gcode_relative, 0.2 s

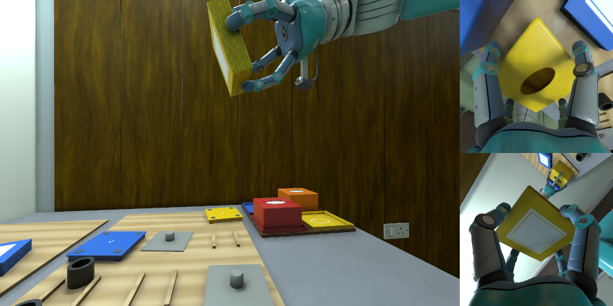R 436 -11 396, 2 94 -33, -100 5 8, 100, tips 0 -58 124, 53 0 124, 0 56 124, -54 0 123. L 375 460 74, 0 0 -100, 96 27 0, 126, tips 0 73 123, 72 0 123, 0 -73 123, -73 0 123. Base. Head 0 0. Camera 168 0 243, 100 0 0, 0 -100 0

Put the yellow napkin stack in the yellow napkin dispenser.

T1 G91 G1 X0.0 Y0.0 Z0.0 A0.0 B0.0 C0.0 S85.1
T2 G91 G1 X0.4 Y-0.3 Z-1.7 A0.0 B0.0 C0.0 S125.7
